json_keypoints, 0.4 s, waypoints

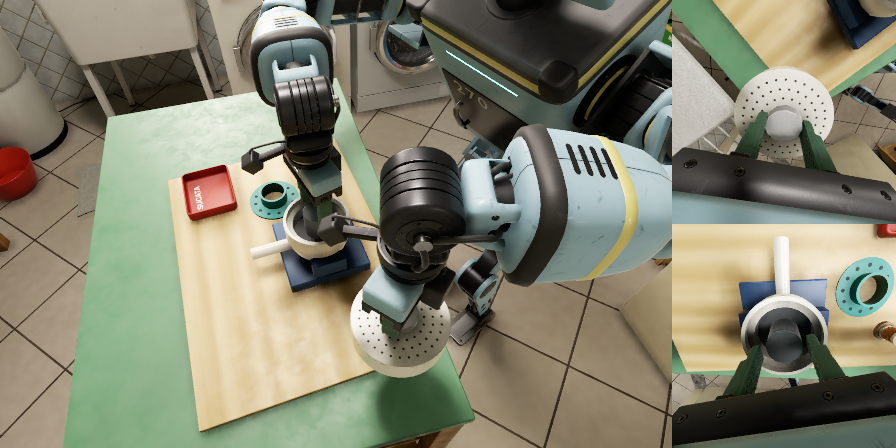R 538 12 976, 0 0 -100, -9 -100 0, 56. L 569 265 1047, 0 0 -100, -93 -36 0, 42. Base. Camera 752 424 1536, -32 -52 -80, -83 56 -4
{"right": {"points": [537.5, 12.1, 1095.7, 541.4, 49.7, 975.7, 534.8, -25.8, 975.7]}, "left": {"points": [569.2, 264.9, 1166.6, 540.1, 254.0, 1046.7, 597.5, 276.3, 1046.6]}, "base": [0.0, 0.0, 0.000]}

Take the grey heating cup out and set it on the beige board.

{"right": {"points": [537.4, 12.1, 1074.2, 541.2, 48.2, 954.2, 534.8, -24.3, 954.2]}, "left": {"points": [568.6, 264.2, 1167.1, 544.5, 255.9, 1047.0, 592.9, 274.2, 1047.2]}, "base": [-0.4, -0.2, 0.000]}
